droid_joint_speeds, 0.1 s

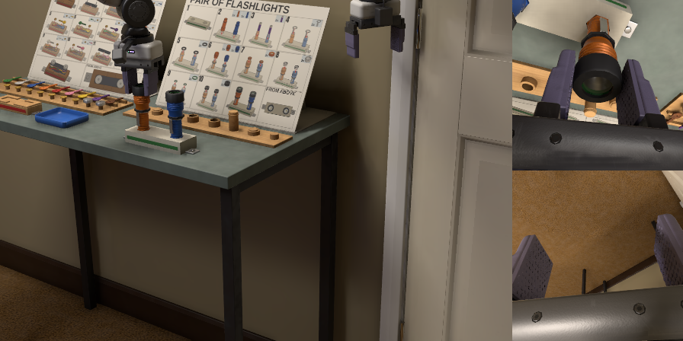R joints -48 3 0 132 0 -84 0, 104 -251 207, 0 -3 -100, 4 -100 3, 94. L joints 48 44 -117 104 35 -52 -135, 269 230 123, -1 -1 -100, 69 72 -1, 39. Torso joints 760. Base. Camera -1505 541 609, 89 -29 -36, -31 -95 -1

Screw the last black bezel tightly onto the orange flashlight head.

[0.00, 0.00, 0.00, 0.00, 0.00, 0.00, 0.00, 0.00, 0.41, -0.22, -0.61, 0.00, -0.01, 0.22, -1.45, 0.99, 0.000, 0.000, 0.000, 0.00]
